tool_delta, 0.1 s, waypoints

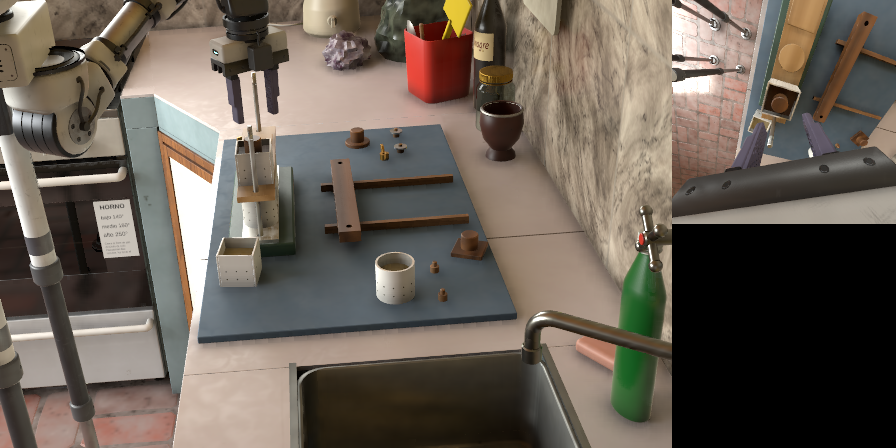R -155 524 1357, 0 100 0, 84 0 55, 51. Base. Camera 767, -3 48 88, 100 6 0

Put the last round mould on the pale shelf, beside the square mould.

R458509490500502500525 B499500500
